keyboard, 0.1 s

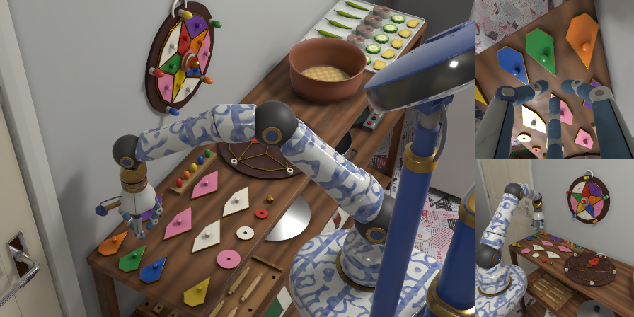R -232 1265 1120, 1 100 0, -5 0 100, 22, tips 0 -19 147, 16 10 146, -16 9 147. Base. Camera 2179, 0 68 73, 100 0 0

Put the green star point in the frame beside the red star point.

> a5 f1 s8 e1
